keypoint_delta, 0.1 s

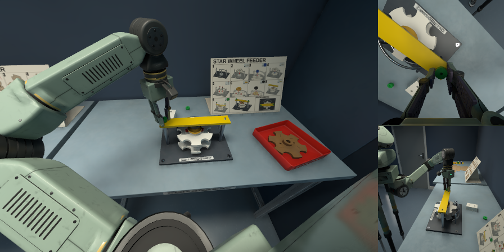R -94 297 359, 0 100 0, -73 0 -69, 24. Base. Head -25 43. Camera 462, 0 69 73, 100 0 0

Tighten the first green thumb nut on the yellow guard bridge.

R500501500486500475513500525
